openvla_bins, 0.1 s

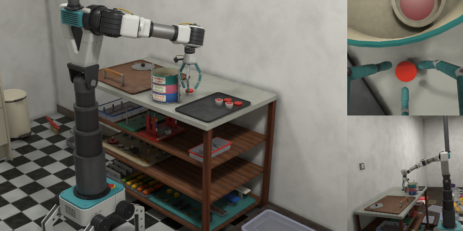R 89 -158 2817, 0 92 39, 19 -38 90, 59, tips 0 -36 199, 31 18 199, -31 18 200. Base. Camera 995, 0 -92 -39

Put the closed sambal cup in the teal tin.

128 131 129 128 128 128 76 128 132 128 125 127 128 130 127 128 128 128 128
